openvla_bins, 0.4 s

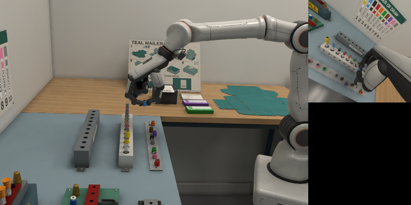R -35 12 1118, 1 94 34, -100 3 -6, 1, tips 24 50 154, 26 82 156, 9 63 90, -14 60 80, -31 60 72. Camera 514, 6 -94 -33

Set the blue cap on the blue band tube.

107 147 62 128 136 109 0 128 128 128 128 128 128 128 129 127 128 129 127 128 128 128
